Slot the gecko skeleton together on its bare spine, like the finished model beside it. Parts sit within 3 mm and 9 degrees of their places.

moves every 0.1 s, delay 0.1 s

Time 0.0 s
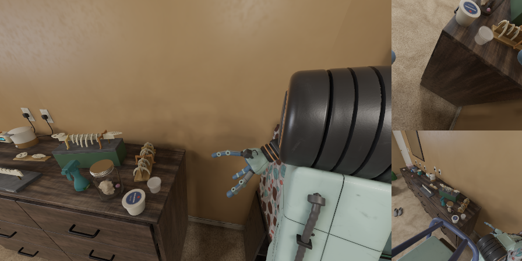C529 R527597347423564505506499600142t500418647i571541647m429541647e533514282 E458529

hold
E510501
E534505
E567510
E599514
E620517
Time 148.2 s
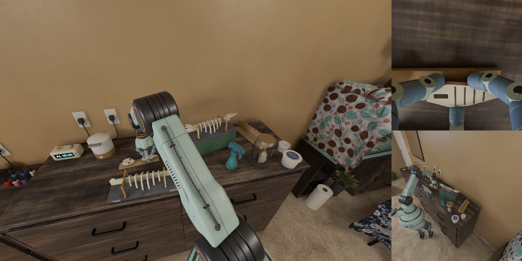C536 R428651401500600501598500479034t500476646i520510645m475514646e471547338 E436536

Rt500506498i492500497m512493495
Ri492501497
Ri492502498m512492495
R500494499500498500500
R499485498500496500500
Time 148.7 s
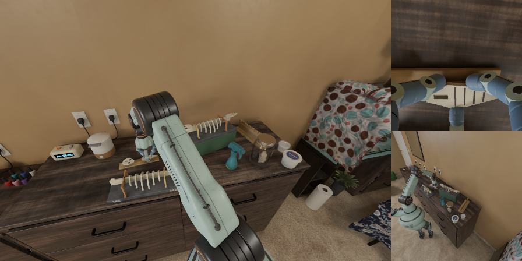C536 R428651401500600501598500479034t500477645i519510645m474515647e471547338 E436536

R496473493500489500500
R493463488499480500500
R490458483500472500500
R488459479500469500500i492502498
R488467478499467500500
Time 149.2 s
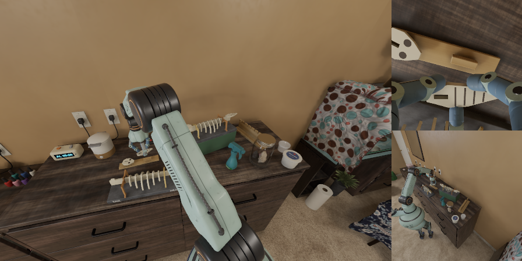C536 R424631394499600501598500519034t500477645i519511645m474514647e473537329 E436536

R489478481499467500500
R490488482500467500500t500504499
R490493483500467500500
R489495481499466500500
R489498480499466500500
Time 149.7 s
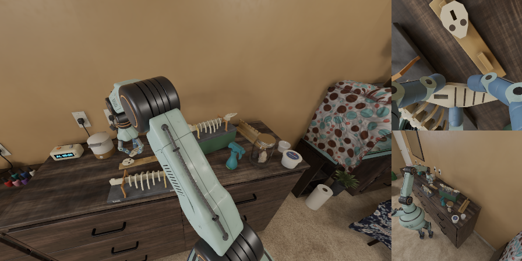C536 R419624384499600501572500569034t500477646i519512645m474514647e473533323 E436536

R488500479500466500500
R488500478500466500500
R488500478499466500500
R489500480499466500500
R490500482500466500500
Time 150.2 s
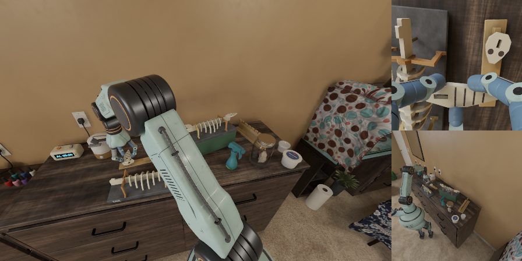C536 R412624373500600500517500599034t500477646i519512645m474514647e471530318 E436536

R490500482500466500500
R490500482499467500500
R490500481499466500500
R490500481500466500500t499504498i494501498m514493494
R490500482500466500500
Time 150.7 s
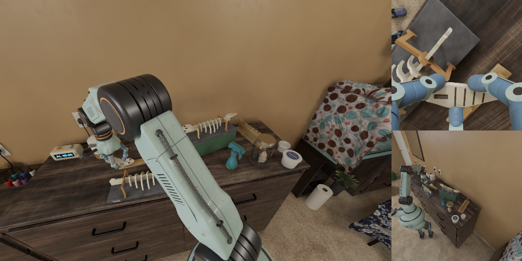C536 R407624363500600500454500589034t500477646i519512645m474514647e470529313 E436536

R491501484499466500500
R492501485499466500500
R493502487500468500500
R494503489500468500500
R493508488500478500500
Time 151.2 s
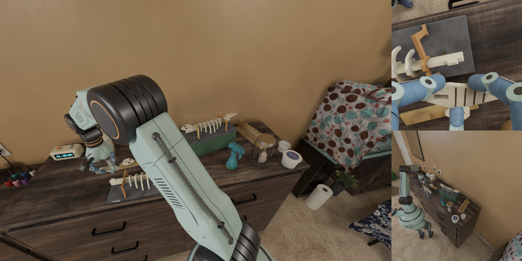C536 R402624354500600500411500545035t500477645i519512646m474515646e468529310 E436536

R492515485500491500500
R494514488
R498507495499500500500
hold
hold
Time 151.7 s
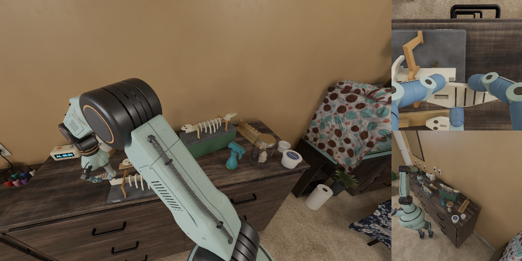C536 R400629350500600500405500531035t500477645i519512646m474515646e466530308 E436536

R501504498501499501500
R501508495502498501500
R501509495
R501507498501499500500
R501507500
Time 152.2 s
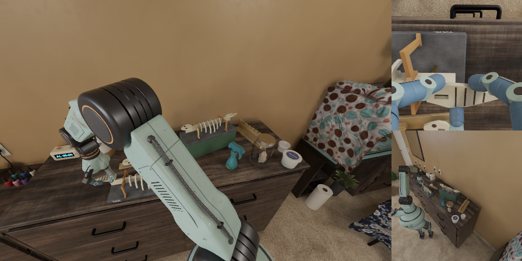C536 R400632348499600502405499530035t500477645i519512646m474515646e466529308 E436536

R500506500
hold
R500501500
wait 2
R500502500
hold
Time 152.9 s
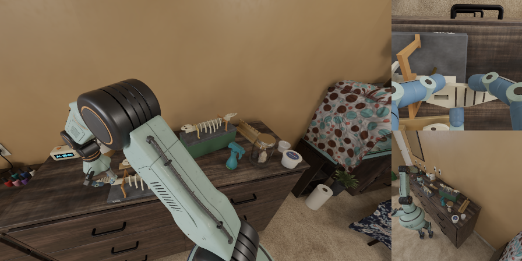C536 R400634348499600502404499529035t500477645i519512646m474515646e465530308 E436536

R500502500
Rt499502499i494500498m511494496
Rt500501500i498500500m504498499
R500500501t500499500i501501500m499500500
Rt500497500i503502500m497501500
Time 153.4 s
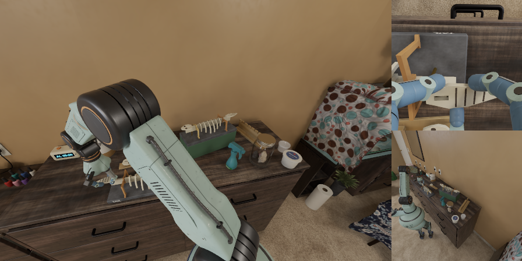C536 R400635348500600502404499529035t500476645i520512646m474515646e465530308 E436536

R500498500t500496500i503502500m497502500
R500495500m498501500
R500493500t500498500i502502500m501500500
R500493500t500497500i503502500m502499500
R500494500t500501501i500499500m504498500
